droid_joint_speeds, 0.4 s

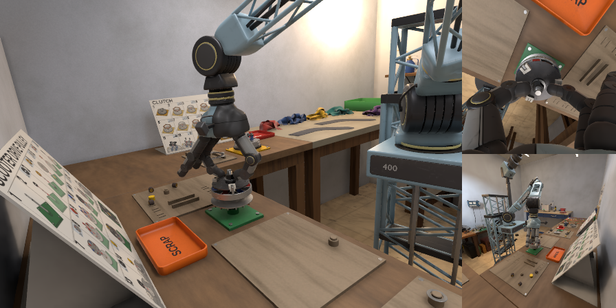R joints -24 44 -77 115 49 64 -1, 543 -292 96, -1 0 -100, 28 -96 0, 27, tips 0 -26 158, 30 123 158, 0 24 160, -30 124 157. Torso joints 390. Base. Camera 950 187 321, -64 -73 -26, -73 67 -9

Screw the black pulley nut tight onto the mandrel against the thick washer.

[0.16, -0.32, 0.36, 0.00, -0.33, -0.25, -1.53, 0.82, 0.000, 0.000, 0.000, 0.000, 0.002, -0.003, 0.000, 0.000, 0.000, 0.000, 0.000, 0.000, 0.001, 0.000, 0.000, 0.000]
